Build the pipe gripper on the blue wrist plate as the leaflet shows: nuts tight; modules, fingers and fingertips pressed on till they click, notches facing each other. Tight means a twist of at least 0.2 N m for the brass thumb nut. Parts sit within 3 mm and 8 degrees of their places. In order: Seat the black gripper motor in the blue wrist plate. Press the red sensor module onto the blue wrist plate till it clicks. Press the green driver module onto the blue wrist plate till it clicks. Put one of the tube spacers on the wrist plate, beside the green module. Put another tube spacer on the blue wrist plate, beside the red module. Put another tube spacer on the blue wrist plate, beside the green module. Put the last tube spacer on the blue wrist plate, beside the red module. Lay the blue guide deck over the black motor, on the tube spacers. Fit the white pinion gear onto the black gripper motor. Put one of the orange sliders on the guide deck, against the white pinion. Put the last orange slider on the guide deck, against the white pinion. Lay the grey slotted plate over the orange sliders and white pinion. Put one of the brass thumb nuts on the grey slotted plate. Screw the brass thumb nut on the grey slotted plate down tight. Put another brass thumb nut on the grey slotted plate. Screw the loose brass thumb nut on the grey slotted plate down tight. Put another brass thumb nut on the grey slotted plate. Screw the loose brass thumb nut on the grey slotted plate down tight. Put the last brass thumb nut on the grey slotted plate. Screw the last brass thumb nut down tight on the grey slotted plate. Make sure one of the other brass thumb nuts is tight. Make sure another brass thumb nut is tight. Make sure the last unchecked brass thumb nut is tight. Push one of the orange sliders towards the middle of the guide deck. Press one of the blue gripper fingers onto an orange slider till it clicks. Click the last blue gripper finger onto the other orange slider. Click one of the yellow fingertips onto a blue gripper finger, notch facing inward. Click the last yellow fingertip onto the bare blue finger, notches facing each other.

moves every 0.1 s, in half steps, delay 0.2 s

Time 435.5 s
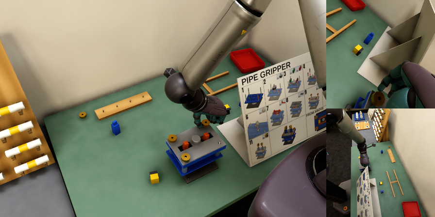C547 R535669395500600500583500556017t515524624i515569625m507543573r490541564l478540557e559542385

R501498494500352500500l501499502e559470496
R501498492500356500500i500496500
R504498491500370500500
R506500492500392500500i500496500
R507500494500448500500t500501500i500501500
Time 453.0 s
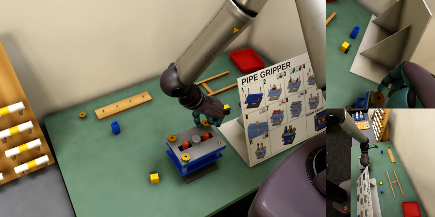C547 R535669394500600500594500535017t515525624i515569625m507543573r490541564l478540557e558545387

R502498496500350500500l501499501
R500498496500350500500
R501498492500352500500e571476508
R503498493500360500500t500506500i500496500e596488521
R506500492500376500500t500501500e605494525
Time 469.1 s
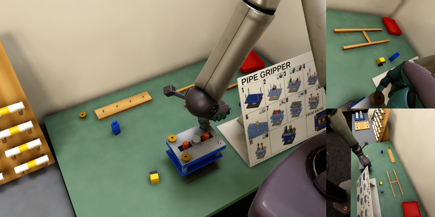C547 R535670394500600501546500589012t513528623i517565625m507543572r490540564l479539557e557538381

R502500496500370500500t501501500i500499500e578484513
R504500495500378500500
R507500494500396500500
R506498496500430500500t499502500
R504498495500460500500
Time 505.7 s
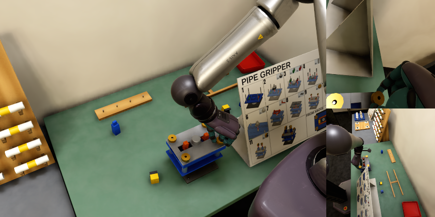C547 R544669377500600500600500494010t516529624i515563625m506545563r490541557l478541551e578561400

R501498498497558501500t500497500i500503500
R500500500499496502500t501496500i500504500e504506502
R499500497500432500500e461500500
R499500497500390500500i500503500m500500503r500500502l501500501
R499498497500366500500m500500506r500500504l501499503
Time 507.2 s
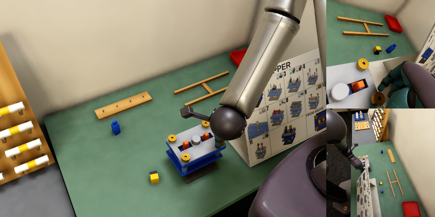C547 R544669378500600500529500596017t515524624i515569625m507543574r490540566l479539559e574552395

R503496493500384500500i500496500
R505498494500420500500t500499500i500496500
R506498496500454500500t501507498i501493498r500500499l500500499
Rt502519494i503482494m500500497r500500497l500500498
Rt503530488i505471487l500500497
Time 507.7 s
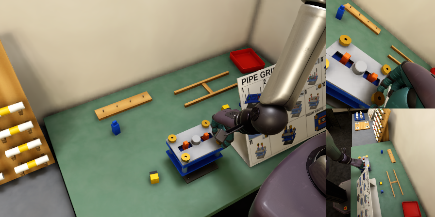C547 R544669377500600500452500588012t515527624i515566626m507543574r490540566l479539559e586542391

Rt503531487i506468485m500500497r500500497
Rt502531486i505467484m500500497r500500497l501500498
R504498500500504500500t502530487i506468485m500500497r500500497l501501498
R504498502500524500500t502528489i506471487m500500497r500500497l501501498
R504500502500552500500t501525490i504473488m500500497r500500497l500500498e463520514
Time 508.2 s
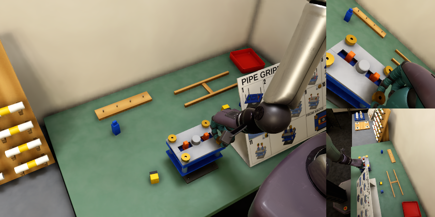C547 R544669377500600500447500585007t516532623i516564625m507543569r490540562l479539556e588542390

R503500503500588500500t501523491i505475490m500500497l500500498
R504500502500618500500t500520493i503478492m500500497r500501497l500500498e426548524
R504500502500636500500t501515495i498484494l500501498
R504500500501646498500t505521493i497482493m500501498e437554522
R508500497501650498500r499501499
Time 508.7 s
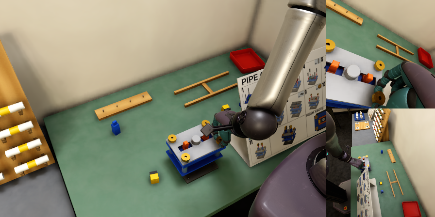C547 R543669377499600500491500600007t513530624i519561625m507544564r491541557l479540552e581546393

R507498494499650497500i502482493m500501499l500501499e477552522
R507498494499650497500t502520493i502483494r499502499e498550523
R505500494498650499500t501519494i501484494
R504500495498650499500
R502500495498650499500i502484494
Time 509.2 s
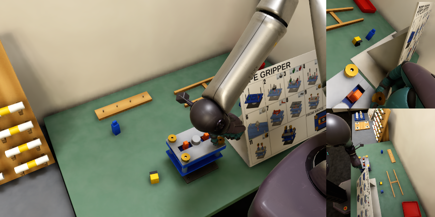C547 R544669378499600501579500561008t517530624i517562625m507545563r490542556l478542551e573556397

R502500495497650501500t500518495i503485495e561530516
R501500494497648501500t499515496i502487496
R500500496497636501500t500506498i500495498e580526512
R500500496497614501500t500499500i499501500
R498500495500558500500t500497500i499503500
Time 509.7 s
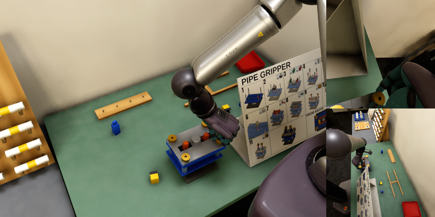C547 R544669378500600501594500465009t518530624i517562625m507545563r490543556l478542551e581562400

R497500497500496500500t499497500i499503500
R499500497500434500500
R500500500500390500500e436490496
R501498498500366500500
R500498500502356501500t499499500i500501500m500499505r500499502l500499501
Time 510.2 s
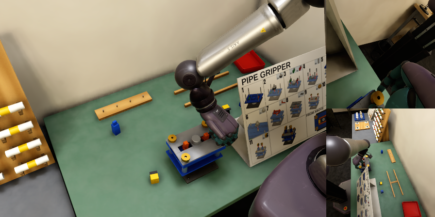C547 R544669377500600500587500450015t518526624i515566625m507545563r490543556l478542551e587564401

R500498500502352501500t498499500i500502500m500498507r500498506l501498505e442470483
R500498500502350501500m500498507r500499505l500498504
R501498498501350498500m499500505r500499503l501498504e469464482
R501498498501352498500m499501504r500498504l500499504
R501498498503352499500i500501500m500500502
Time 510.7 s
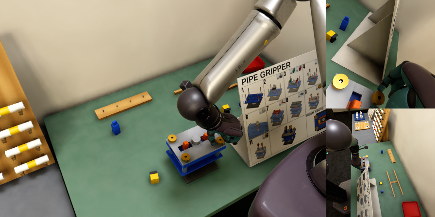C547 R544669378499600500590501545015t516525624i515568625m507542570r490541561l478540555e575559398

R500498496502352501500m500500502l500500503e522452481
R500498496500350500500r500500502
R502496495500352500500t499503500i499498500r500501502e571448479
R502496495500366500500t499504500i499497500m500501501
R505496494500386500500t500504500i500497500
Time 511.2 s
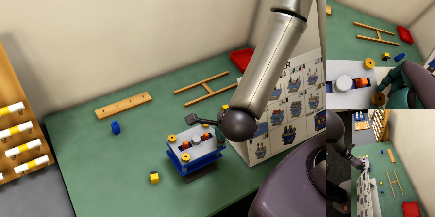C547 R544669378500600500509500600016t516525624i515570625m506543573r490539565l478539559e575550394

R506498496500442500500t499499500i500496500
R505500498499504502500i500496500e504504502
R502500501501568503500i500496500e459532519
R500500500501610503500t501509498i501494498m500500499r500500499
R503500499500634500500t502522494i503482494m500500497r500500497l501501498
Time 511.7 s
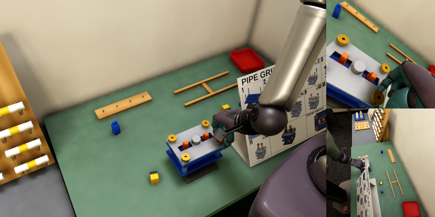C547 R544669377500600500462500592014t515526624i515566625m506544574r490540566l478539560e585543391

R503500497501646498500t504534487i505472487e436554522
R503500497499650497500t505536484i506470485m500500497r500500497l501501497
R502498496499650497500i505471486m500500497r500500497e479552521
R502498496498650499500t506534486i504472487m500500497r500500497l501500498
R502498495498652499500t506531488i505474489m500500497r500500497l500500498
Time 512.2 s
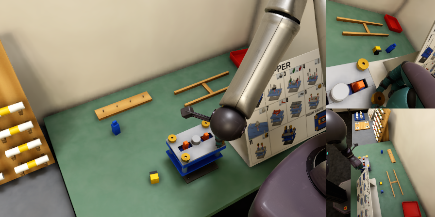C547 R544669378499600500549500587008t513529624i516562624m506544571r490540563l479540557e574552395

R502498495500652500500t505527490i504477490m500500497r500500497l500500498e532540521
R502500496498652499500t504523492i504480493m500500497l500500498
R501500498498650499500t502519494i503484494m500500497r500501497l500501498
R501500498498648499500t501515496i501487496r500501498l500500498e576530516
R501498498500634500500t501507498i500494498m500500501r499500500l501500500
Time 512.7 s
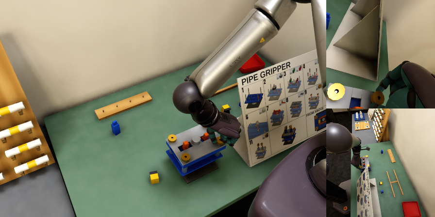C547 R544669377500600501600500504009t516530624i517563625m507544566r490540559l479540553e576560399

R501498498499612502500t500499500i500501500r500499502l500500501
R501500498499556502500t500498500i500503500
R501500498500496500500t500497500i500504500l500500501
R501500498500432500500
R501498498500390500500i501500500e434490495
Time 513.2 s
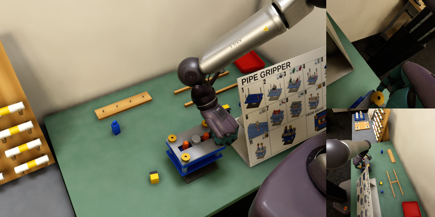C547 R544669377500600500576500435013t515527624i516566625m507544566r490540559l478540553e589564401

R501498498500366500500t500498500i500499500m500500503r500500502l500500502
R500498500500356500500i499501500m500500505l501498503
R500498500501352498500t500499500m500500506r500500502e439472484
R498498499503350499500m500500505r500500502l501499503
R499498497503350499500m500500502r500500502
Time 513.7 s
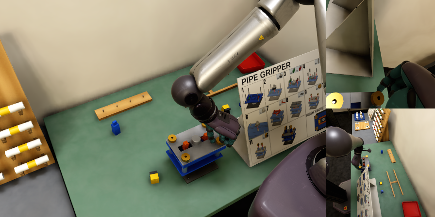C547 R544669377499600500600501505016t515524624i516568625m507544570r490540561l479539556e579562400

R501498498502350501500m500500502r500500502e483460479
R502498496500350500500r500500502l500500501
R502498496500352500500e523454482
R502498496500352500500i499500500r500500502l500501501
R500498496502352501500t499503500i499498500r500501501e568448480
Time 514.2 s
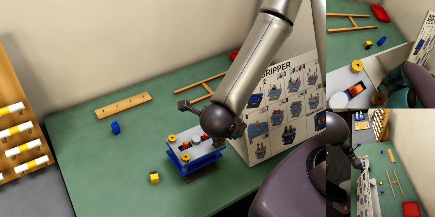C547 R544669378500600500548500588017t515524624i516569625m507543574r490539564l479538559e573554396

R502496495502366501500t500505500i500497500
R505496494500386500500i500496500
R505498494500442500500t500499500i500496500
R505498498500504500500t500502500i500499500e504504502
R503500499499566502500t501515496i502487496m500500498r500500499l500500499e460532517
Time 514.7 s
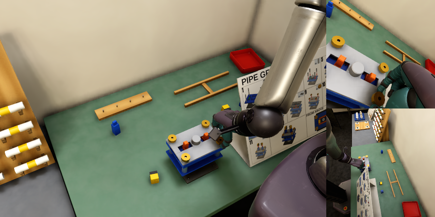C547 R544669377500600500460500592012t515528624i515566625m507543574r490540566l479539560e584544392

R502500501499610502500t503530489i505473489m500500497r500500497l500500497
R502500501500634500500t504534485i506468485m500500497e426554524
R501500498501646498500m500500497r500500497l501500497
R501500498501650498500t509534485m500500497r500500497e457556522
R503498497499652497500t510531487i503474488m500500497l501501498
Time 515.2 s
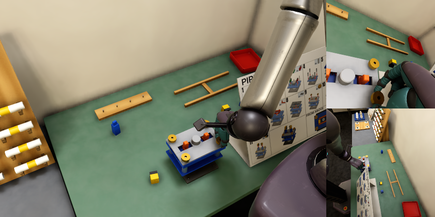C547 R544669378499600500510500599007t511530624i519561624m507544571r490540563l479540557e578548394

R504498495498652499500t509527489i503479491m500500497r500500497l500500498e500548520
R502498495498650499500t508522492i503483494m500500497l500500498
R502500496498650499500t505518494i502487495m500500497r500501497l500500498e532542521
R501500498500652500500t502515495i502488496m500500497l500501498
R500500500500652500500t501514496e562536519
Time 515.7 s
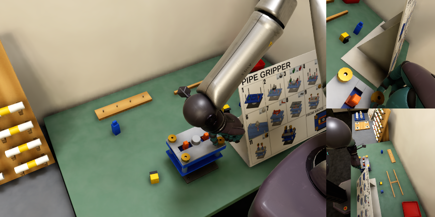C547 R544669377499600500590501544008t517530624i516563625m507544566r491540559l479540553e574558398

R503498499498650499500t501513496i502488496
R502498501498636499500t501506499i501495499
R502498501498618499500t501500500i500501500m500500501l500499501
R500500500500582500500t501498500i500503500
Rt501498500i500504500
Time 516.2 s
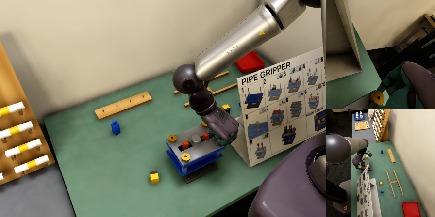C547 R544669377500600500586500449010t517529624i516564625m507544564r491541557l479541552e585564401

hold
Ri499500500
Ri500499500
Rt499498500m500500503r500499502l501500502
Rt498498500i500501500m500500506r500498503l500500502
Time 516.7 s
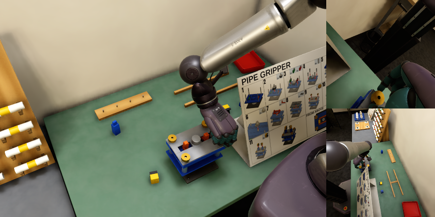C547 R544669377500600500569500428013t518527624i515567625m507544565r491541557l478540553e591564401

R503498499500478500500t498498500m499500506r500499506l500500504e490504502
R503498497500450500500i499502500m499500505r500500504
R502498496500414500500t499499500m500500502l500500503
R499498497500384500500m500500502r500500502
R501498498500366500500m500500502l500500502
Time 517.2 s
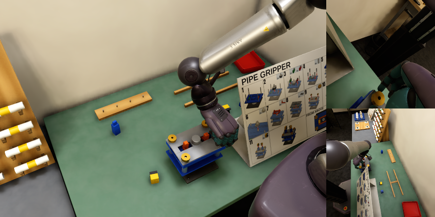C547 R544669377500600500579500438016t516525624i515569625m506543572r491540563l478540557e590565401

R501498498500356500500r499500502e431476487
R501498498501352498500l501499501
R501498498503352499500
R500498500502352501500e468464479
R501498498502352501500
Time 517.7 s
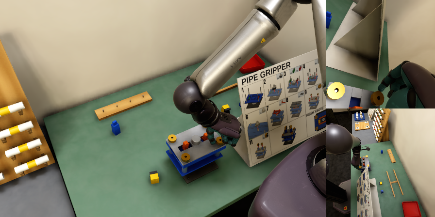C547 R544669377500600499597500526017t515524624i515569625m506543574r490540565l479539559e577561400

R501498498500350500500r500501501e505458480
R500498496500350500500
R500498496500352500500e546452481
R502498495502354501500t499503500i500498500
R504498495502366501500t500504500i501497500
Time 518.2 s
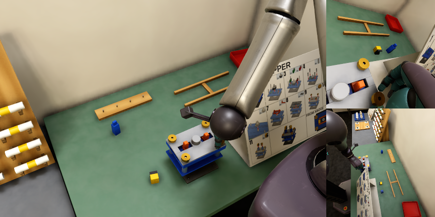C547 R544669378500600500529500596017t515524624i515569625m506543574r490540566l479539559e574553396

R505498494502386501500t500504500e580454477
R505498494500442500500t500501500i500497500e550476487
R505498498500504500500t500499500i500497500e504504502
R502498501499568502500i499500500e458528516
R502500501499610502500t501512497i502489497m500500499r500500499l500500499
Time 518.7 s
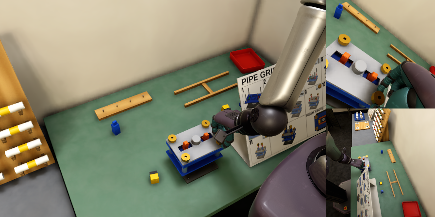C547 R544669377500600500456500590012t515528624i515567625m506543574r490540566l479539559e586544392

R501500498500634500500t503528490i504475491m500500497r500500497l500500498e426554524
R503500497500646500500t505540481i507465482l501500497
R502500496501650498500i506468483m500500497r500500497
R502498496499652497500t507538482i506469484m500500497r500500497l501501497e478552521
R502498496499652497500t507535484i506471486m500500497r500500497
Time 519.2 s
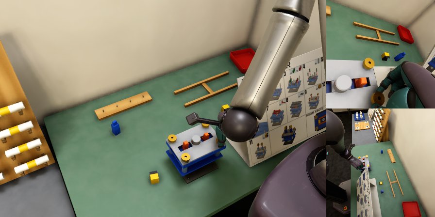C547 R544669378499600500520500598008t514530624i516562624m506543571r490540564l479539558e576551395

R503498497498652499500t506532487i505474489m500500497r500500497l500500498
R502500496498652499500t506528489i504477491m500500497r500500497l500500498e532540521
R502500496498652499500t505524492i504480493m500500497l500500498
R502500496498652499500t504521493i503483494m500500497r500501497l500501498e564536520
R501500498500650500500t502517495i502486495r500501498
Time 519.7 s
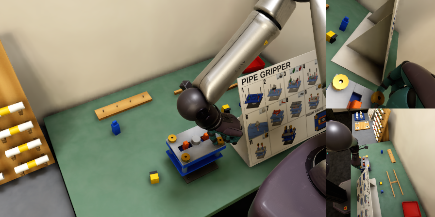C547 R544669378500600500597500525008t515530624i515563624m507543566r490540559l479540553e575559399

R503500499500636500500t501507498i500494498m500500501r500500501l501500500
R503500499499616502500t500499500i499501500l500499501
R501500498499558502500t500498500i500503500
R501500498499496502500t500497500i499504500e504506502
R501500498500432500500i500503500e456502500
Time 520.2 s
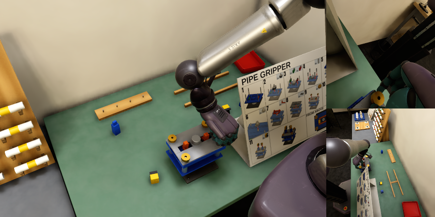C547 R544669377500600501578500438011t514528624i515564625m507543565r490540559l479540553e588564401

R499498497500390500500i500499500
R499498497500366500500t500498500i500500501m500500502r500500502l501500502
R500498500501356498500m500500505r500500503l500500503
R500498500501352498500i500502500m500500502r500500504l500500503e439472484
R500498500503352499500i500501500m500500502r500500504l500500503
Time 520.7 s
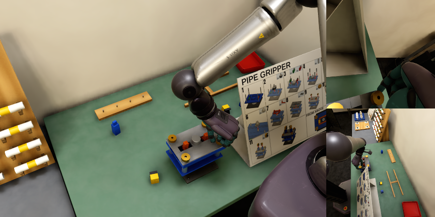C547 R544669377499600500597501476014t515526624i515566625m507543566r490540559l479539553e582564401

R501498498502352501500i500501500m500500502l501500503
R501498498502352501500r500500502e485458480
R501496498500350500500m500500502r500500502l500500502
R502498496501350498500m500500502e521454483
R502498496502350501500m500500502
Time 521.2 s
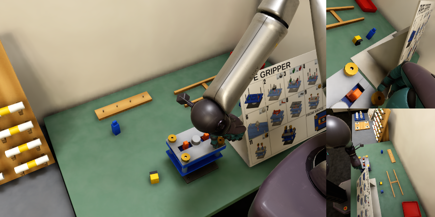C547 R544669378499600500572501569016t514524624i515569625m507543570r490540565l479539558e574557397

R502498495502352501500t501503500i500497500m500501503e566448479
R502498495500366500500t501504500i500495500
R503496493500388500500i500495500
R504498495500442500500t500504500
R505498498499504502500i500496499e505504502
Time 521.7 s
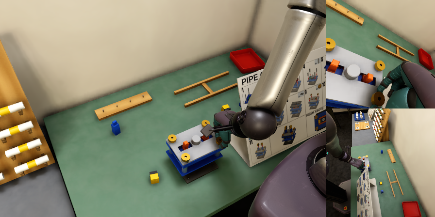C547 R544669378500600500472500596013t515527624i515565625m507544574r490540566l478539560e581547393

R503500499499566502500t501515495i503483494m500500497r500500498l501500498e460532517
R502500501499610502500t502525490i505472488r500500497
R503500499500634500500i504474489m500500497l501500497e426556524
R503498497501646498500t504527490i504474489m500500497r500500497
R502498496501650498500t507530488i500473488m500500497r500500497l500500497e457558522
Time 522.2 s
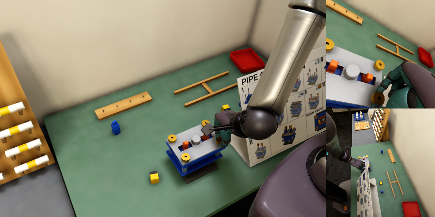C547 R544669378499600499491501600009t514529624i517562625m507544572r490540564l479539558e582547393

R500498496499650497500t513533486i496473486m500500497r500500497
R502498495499652497500t514531488i500474487m500500497r500500497l500501498
R502498495498650499500t513527490i501477490m500500497r500500497l500501498e515546520
R501498494498650499500t510521493i502483494m500500497l500501498
R498498499500650500500t508515496i496487495m500500497r499501498l500501498
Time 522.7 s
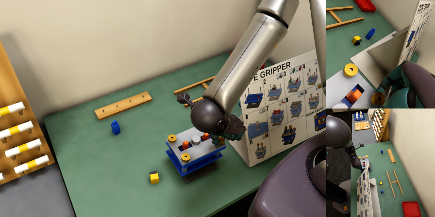C547 R544669378499600500573500568008t512529624i517561625m507544567r491540560l479539554e574557398

R498498504498650499500t511518494i492482492e563534517
R500500500498648499500t508516495i499483493m500501499r500501499
R500500500499634502500t500507498i502493498
R501498503500614500500t495500500i504500501m500500501r500499501l500499501
R501498503500558500500t495498500i503502501r500499501
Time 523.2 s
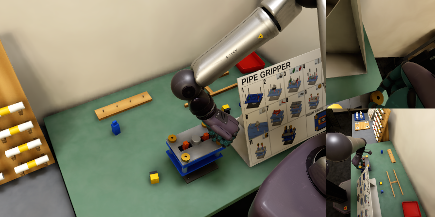C547 R544669377500600500596500474009t519529624i516562625m507544564r490541557l478541552e582564401

R502500501500496500500t498496500i504504500e499506502
R501500498499432502500t500496500i500505499m500499504r500500502l500500502e461498500
R501500498499390502500i497504499m500500506l501499504
R501498498500366500500t501499500m500500506r500501504l500499503
R501498498503356499500i497500500m499500505r500500504l500500502e429478488
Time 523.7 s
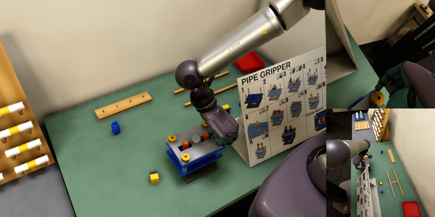C547 R544669377500600500587500450016t514525624i520568625m507544567r490540559l478540554e588565402

R501498498503352499500i498500500m499500504r500499503l500500502
R501498498502350501500i498500500r500500502
R501498498500350500500r500500502l501500502e466462478
R501498498502350501500
R501498498503352499500r500500502l500500502e500456480
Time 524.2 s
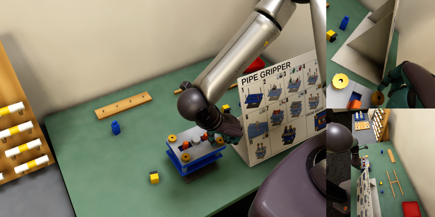C547 R544669378499600500590501544017t515524624i516569625m506544574r490540564l478539558e576560399

R501498498502352501500l500500501
R502498496500352500500e544450480
R502498495500352500500t500503500i500497500
R503498493500366500500t500504500i500501500e580448477
R503498493500384500500i500501500e583454476
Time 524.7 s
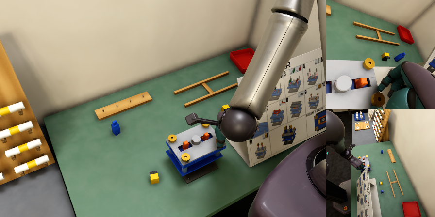C547 R544670378500600500509500600017t515524624i515569625m506544574r490540566l479539559e576551395

R505498494500420500500t500504500e566468479
R506498496502454501500e541480488
Rt500505499i500493499r500500499
Rt501518494i502480494m500500497r500500498l500500498
Rt503531487i505468487r500500497
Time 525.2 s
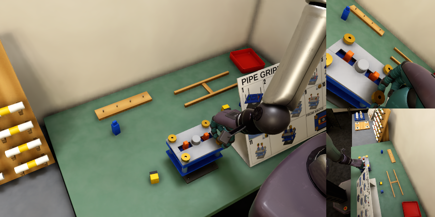C547 R544669377500600500449500586013t515529624i515570625m506544574r490540566l479539559e589543391

Rt503532486i505469487m500500497r500500497l501500497
R502498501500502500500t504535482i507466483m500500497r500500497
R502498501500524500500t504535483i506467484m500500497r500500497l501501498
R503498503500552500500t503535483i506466483m500500497r500500497l500501498
R503498503500588500500t501532485i506468485m500500497r500500497l500500498e438536521
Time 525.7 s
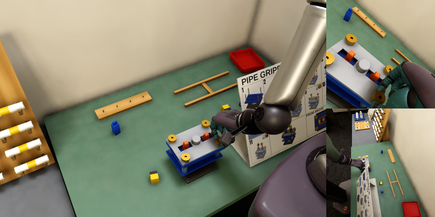C547 R544669377500600500447500585006t517533623i516564624m506544569r491540562l479539556e590543391

R505498504500616500500t500530487i505471487m500500497r500500497l500500498
R505500502500636500500t499527489i504475490m500500497l500501498
R506500501501646498500t499524490i503478491m500500497r499501498l500501498e438556525
R507500499499652497500t499523492i502481493m500501498
R508498497499652497500t499520493i503484495r500501499l500501499e478554521
